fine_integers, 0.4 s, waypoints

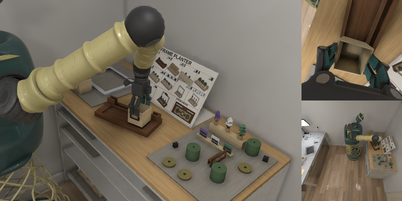R 593 -220 106, -4 -2 -100, 94 34 -4, 81. Base. Camera -157 -1192 915, 55 65 -53, 78 -62 4
59290,-22013,10571,-17863,-25610,606,8128,0,0,0

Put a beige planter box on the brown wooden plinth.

59310,-22105,10019,-17832,-25576,679,7094,-4,0,0
